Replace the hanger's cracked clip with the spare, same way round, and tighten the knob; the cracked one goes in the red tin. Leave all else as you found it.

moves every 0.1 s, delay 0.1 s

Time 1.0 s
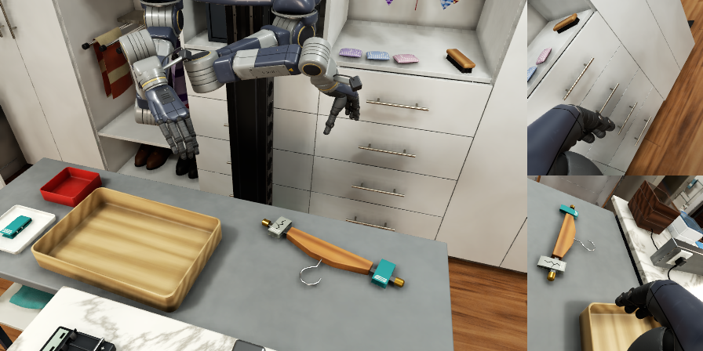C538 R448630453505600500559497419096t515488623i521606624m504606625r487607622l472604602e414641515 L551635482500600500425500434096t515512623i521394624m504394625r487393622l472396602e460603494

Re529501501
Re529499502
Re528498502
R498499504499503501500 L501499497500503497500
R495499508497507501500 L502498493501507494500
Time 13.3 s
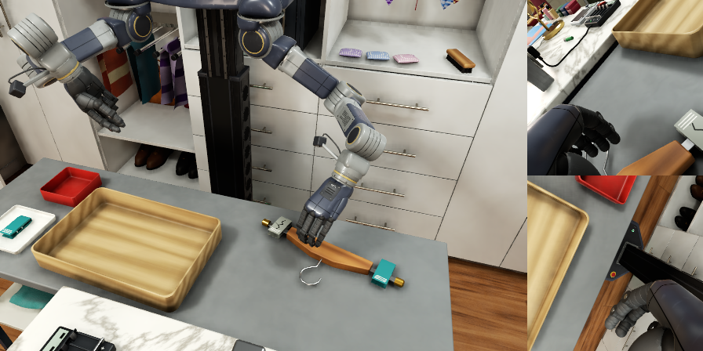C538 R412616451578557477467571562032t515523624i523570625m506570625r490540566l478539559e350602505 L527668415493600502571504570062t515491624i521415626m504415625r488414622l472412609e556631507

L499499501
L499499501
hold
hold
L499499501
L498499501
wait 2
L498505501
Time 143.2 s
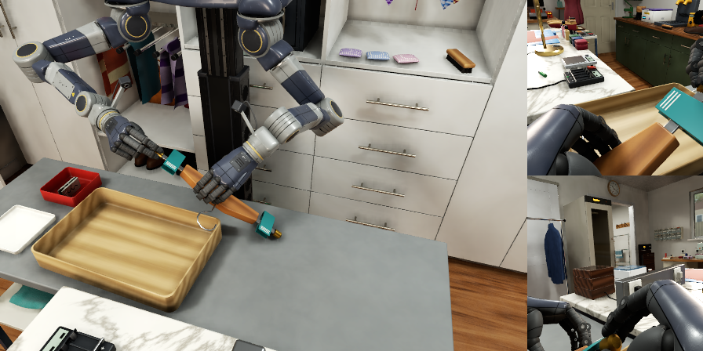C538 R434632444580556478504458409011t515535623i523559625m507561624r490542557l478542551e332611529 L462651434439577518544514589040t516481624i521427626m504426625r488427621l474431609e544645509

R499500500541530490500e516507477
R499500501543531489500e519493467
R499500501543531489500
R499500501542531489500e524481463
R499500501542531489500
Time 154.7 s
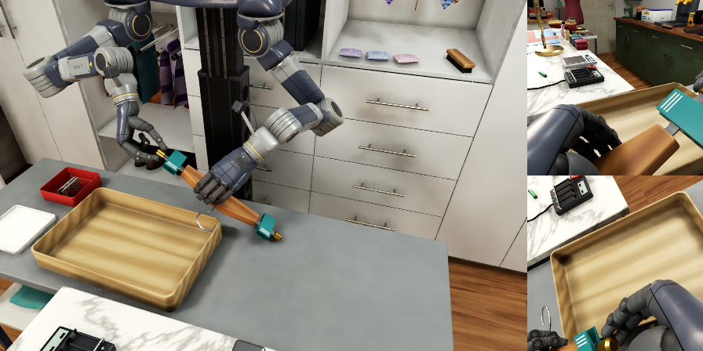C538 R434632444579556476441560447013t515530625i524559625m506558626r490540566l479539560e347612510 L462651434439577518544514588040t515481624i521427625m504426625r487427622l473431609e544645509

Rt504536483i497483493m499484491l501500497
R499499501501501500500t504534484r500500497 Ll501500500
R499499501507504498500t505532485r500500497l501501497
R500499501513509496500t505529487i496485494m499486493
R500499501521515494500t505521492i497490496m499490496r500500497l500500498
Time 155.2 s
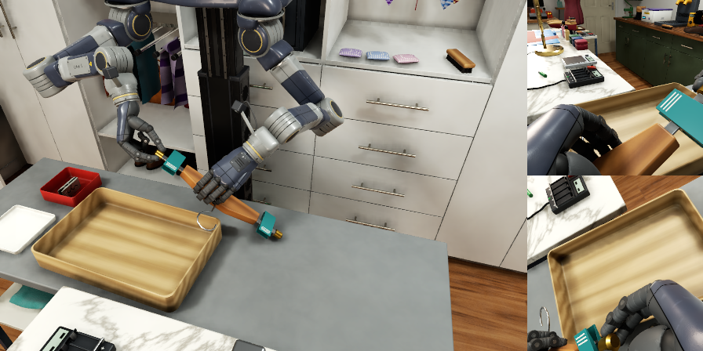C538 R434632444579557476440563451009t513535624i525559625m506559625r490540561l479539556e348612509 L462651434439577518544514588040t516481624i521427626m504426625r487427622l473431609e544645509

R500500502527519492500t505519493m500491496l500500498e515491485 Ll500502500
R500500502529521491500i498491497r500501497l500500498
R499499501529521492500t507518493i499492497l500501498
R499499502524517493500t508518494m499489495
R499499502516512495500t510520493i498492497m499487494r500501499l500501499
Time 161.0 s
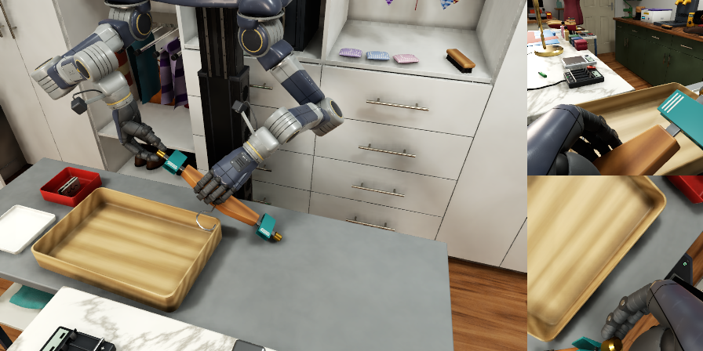C538 R434632444579557477449582527018t509530624i524559624m507567626r490540558l478540552e359608500 L463651434439577518545514588040t515482625i521427626m504426625r487427622l472431609e544645509

Rt504495500i499507500r500500504 Lt503460486i499520495r501506499l501501500
Ri499501500l500500502
R497498502t502500500r500500502l501500502
R493495503r500500502
R486490505r500500502l500500502
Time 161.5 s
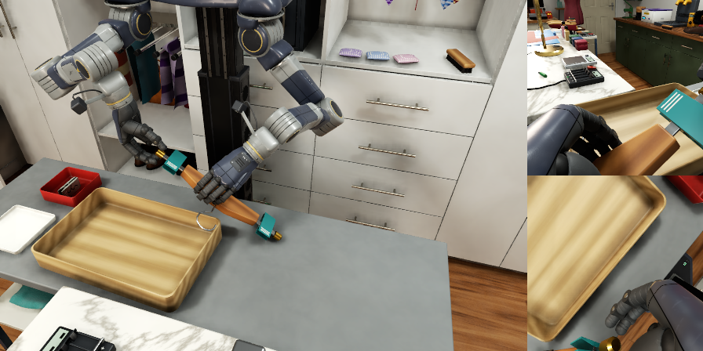C538 R434632444579557477449582527036t514521624i524572625m507572625r490540563l478540557e359608500 L463651434439577518544514588040t515481624i521427626m504426625r488427622l473431609e543645510

R479485508r500500502l500500502
R479485508e486492507
R484489506l501499501
R491493504
hold
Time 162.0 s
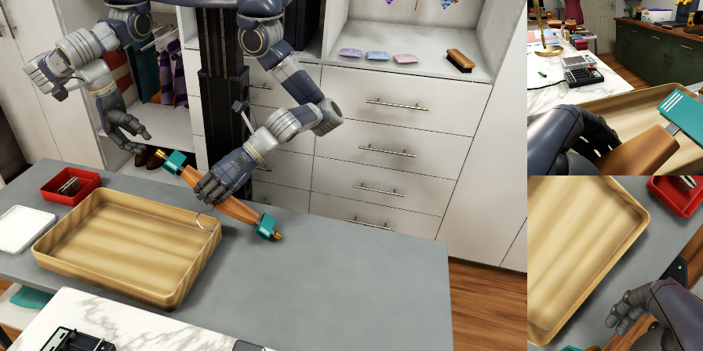C538 R425626447579557477449582527036t515521624i524572625m507572625r490540566l479539559e353606503 L462651434439577518544514588040t515481624i521427626m504426625r488427622l473431609e544645509

hold
hold
hold
R495499504497498503500 L505498500499501498500
R490499508493495506500 L512498497498502496500
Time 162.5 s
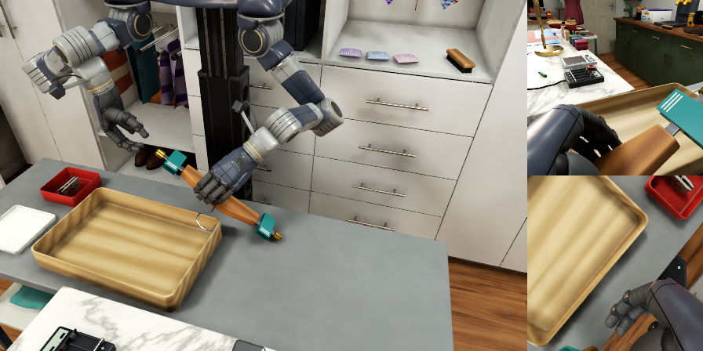C538 R424625447579557477449582527036t515521624i524572625m507572625r490540566l479539559e352606503 L462651434439577518544514588040t515481624i521427626m504426625r488427622l473431609e544645509

R487499511491493508500 L523502494498503493500
R485498512489492509500 L531506492497505491500
R484498513488491510500 L538511490496506489500
R484499513488491511500 L542516489496506488500e512486497
R484499513489491511500 L543518489496506488500e511486497
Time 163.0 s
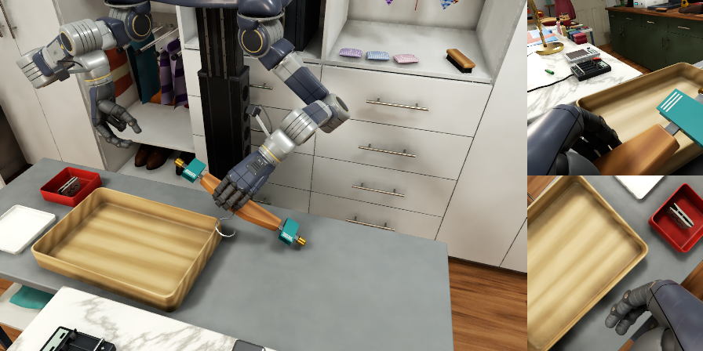C538 R417625452573565476434575505036t515521624i524572625m507572625r490540566l479539559e346604508 L477654430452586518553512584040t515481624i521427626m504426625r488427622l473431609e548641508

R484499513489491510500 L542518489495506488500e509488497
R483499513488491510500 L542518489495506488500e507489496
R484499512488492510500 L542519489496506488500e506490495
R486499511490493509500 L541519490496506489500e505491495
R489499509493494507500 L541520490496506489500e504492495
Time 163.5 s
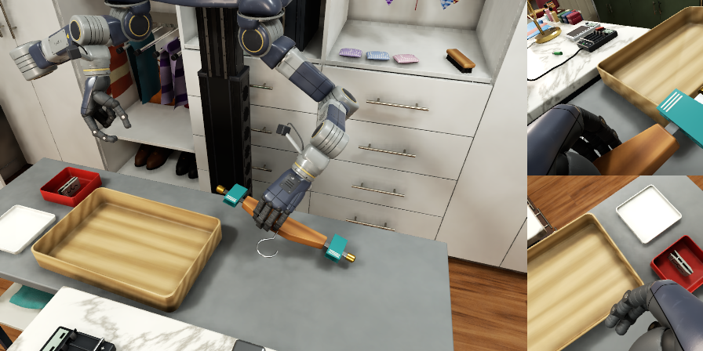C538 R408625458563573472422559477036t515521624i524572625m507572625r490540566l479539559e338603517 L502666423474595515564505577040t515481625i521427626m504426625r488427622l473431609e553634507

R494499505496497504500 L541520489496505489500e503493494
L539520490497505490500e502494493
L530518493497504493500e500496494
L520516496498502495500e499499496
L509513499499501497500e498501497
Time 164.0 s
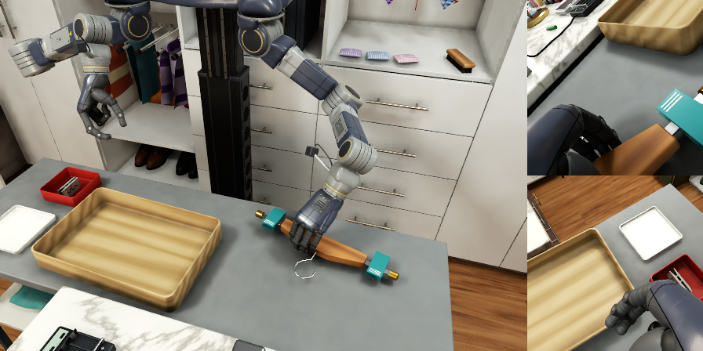C538 R405625460559575470420551469036t515521624i524572625m507572625r490540566l479539559e335602520 L524677417493599510572498570040t515481625i521427626m504426625r488427622l473431609e554631504

L502509501
R499499502 L499504501
hold
hold
hold
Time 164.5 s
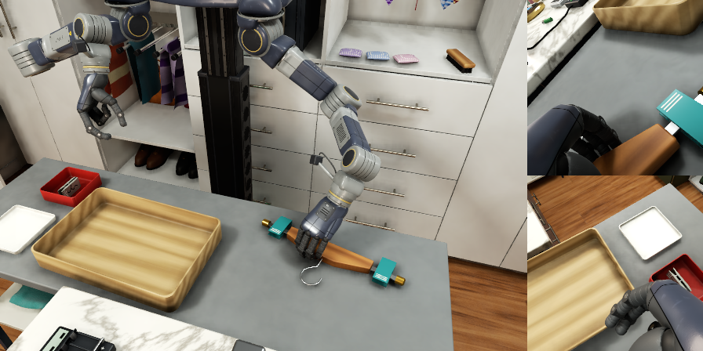C538 R405625460559575470420551469036t515521624i524572625m507572625r490540566l479539559e335602520 L526682416495599509572497569040t516482625i521427626m504426625r488427622l473431609e553632504

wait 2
L499500501t501479496i499510498m500506499r500503499l500501500
Lt500501500i500501500m500501500r500501500l500499500
Lt500501500i500498500m500498500r500498500l500498500
Lt500502500i500497500m500497500r500496500l500496500
Lt500502499i500496500m500496500r500495500l500496500
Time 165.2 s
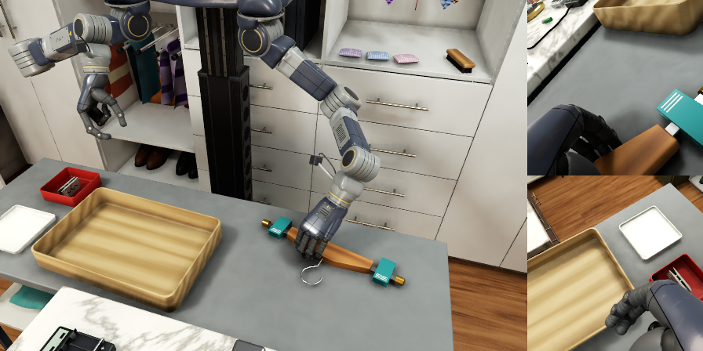C538 R405625460559575470420551469036t515521624i524572625m507572625r490540566l479539559e335602520 L526682416495599510572497569044t516485625i521426626m504425625r488427622l473430609e553632504

Lt500507499i500493500m500491500r500492500l500488500
Lt499508500i500491500m500486501r500491500l500486500
Lt499505500m500486500
Li500497500m500489500l500495500
Lt500499500
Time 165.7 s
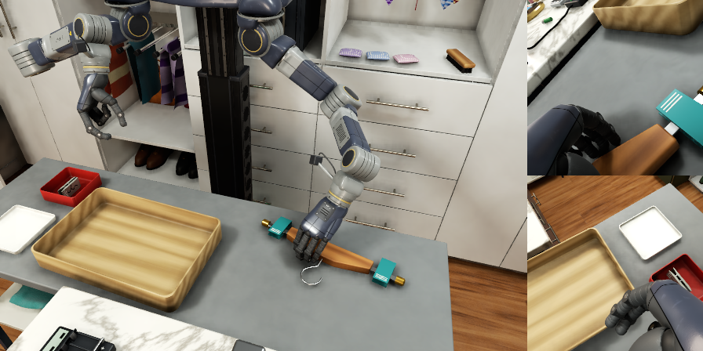C538 R405625460559575470420551469036t515521624i524572625m507572625r490540566l479539559e335602520 L526682416495599510572497569064t515492624i521416626m504410625r488416622l473414609e553632504

L499496501
L499490501t500499500m500499500
L501481502499500500500m500505500
L502472503498500501500m500509501
L505468505496500505500
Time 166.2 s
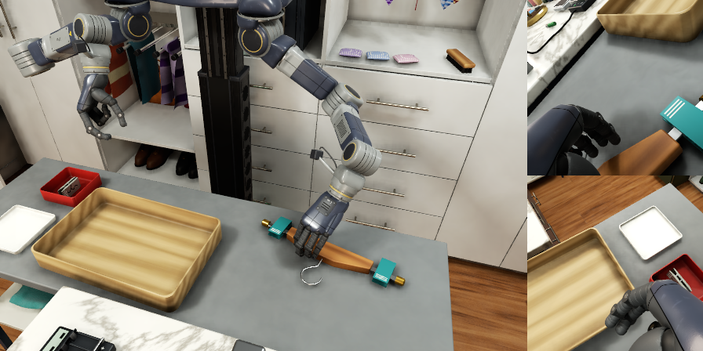C538 R405625460559575470420551469036t515521624i524572625m507572625r490540566l479539559e335602520 L526677416495599509572498569064t515491624i521416626m504409625r488415622l473413609e554631504

L511468509492500509500m500505500e506500516
L515470512489500512500e504506523
L516473513488500514500e500510523
L516475513487500514500
L516476513488500513500
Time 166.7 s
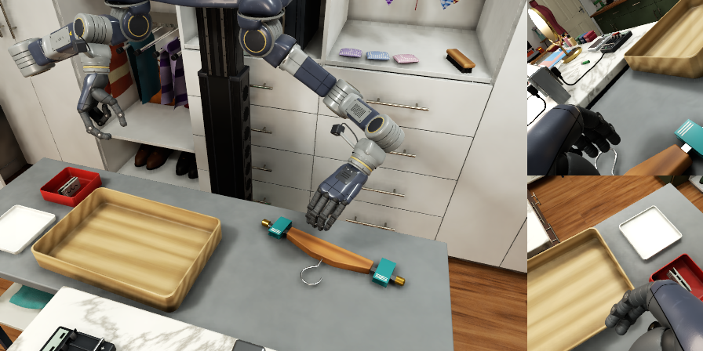C538 R405625460559575470420551469036t515521624i524572625m507572625r490540566l479539559e335602520 L533660420475596491570525567060t515491624i521416626m504416625r488415622l473413609e556633513

L514478511489500512500
L510483509492500509500
L506490506495500506500
L502496503
hold
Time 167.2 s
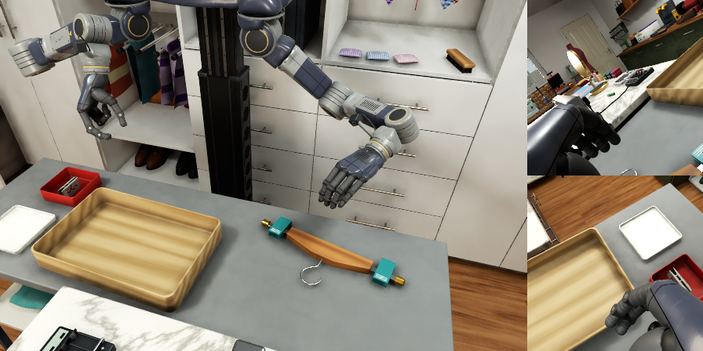C538 R405625460559575470420551469036t515521624i524572625m507572625r490540566l479539559e335602520 L538651424459588476564547562060t515491624i521416626m504416625r488415622l473413609e554637520

hold
hold
hold
hold
hold
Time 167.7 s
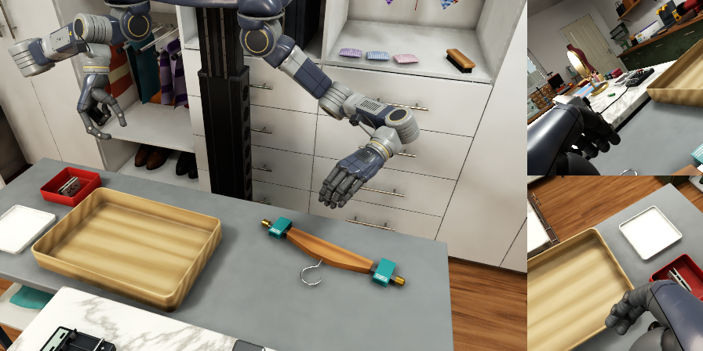C538 R405625460559575470420551469036t515521624i524572625m507572625r490540566l479539559e335602520 L538651424459588476564546562060t515491624i521416626m504416625r488415622l473413609e554637520

hold
hold
hold
hold
hold
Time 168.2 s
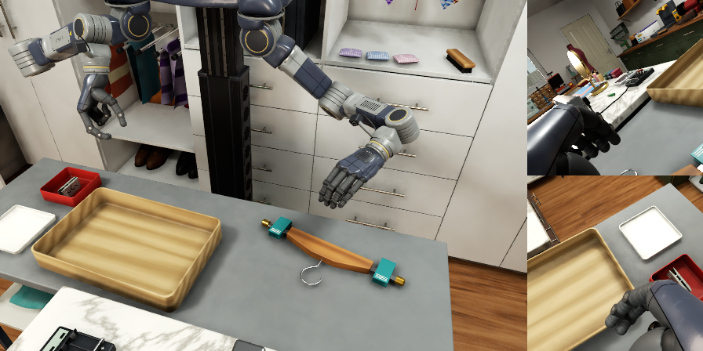C538 R405625460559575470420551469036t515521624i524572625m507572625r490540566l479539559e335602520 L538651424459588476564546562060t515491624i521416626m504416625r488415622l473413609e554637520

done
